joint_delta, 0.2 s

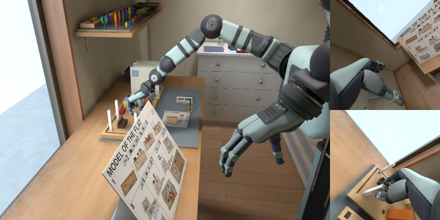R joints 119 25 8 77 14 -1 -13, 638 -368 889, 1 1 -100, 96 -29 1, 11, tips 13 23 105, 13 56 106, 5 38 59, -8 34 55. L joints 157 -15 -66 114 -64 -20 -7, 434 357 1160, 0 0 -100, -100 0 0, 81, tips 13 10 103, 18 -89 104, 3 -89 105, -11 -90 102. Torso joints 726. Base. Camera 624 717 1458, -10 -88 -46, -99 11 -1

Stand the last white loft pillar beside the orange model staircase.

R513499498505504493500501t500500500i500500500m500500502r500500501 B500500500
